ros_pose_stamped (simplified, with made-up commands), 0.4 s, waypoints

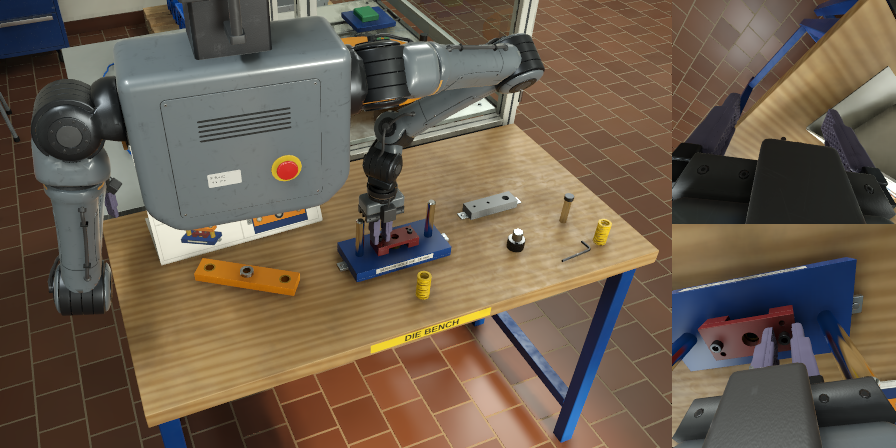R 216 -335 69, 0 -1 -100, -11 99 -1, 19. L 380 300 132, 0 0 -100, 63 -77 0, 94. Base. Camera -938 119 1144, 73 -22 -64, -29 -96 0
right_pose: {position: {x: 0.2156, y: -0.3350, z: 0.0694}, orientation: {x: 0.053, y: -0.999, z: 0.003, w: 0.001}}
right_gripper: {position: 0.0190}
left_pose: {position: {x: 0.3796, y: 0.2998, z: 0.1319}, orientation: {x: 0.942, y: 0.337, z: -0.002, w: 0.001}}
left_gripper: {position: 0.0940}
base: {forward: 0.0000, left: 0.0000, turn_left: 0.000}

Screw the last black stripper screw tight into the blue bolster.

right_pose: {position: {x: 0.2163, y: -0.3349, z: 0.0702}, orientation: {x: 0.479, y: -0.878, z: 0.003, w: -0.001}}
left_pose: {position: {x: 0.3793, y: 0.3000, z: 0.1320}, orientation: {x: 0.942, y: 0.337, z: -0.002, w: 0.001}}
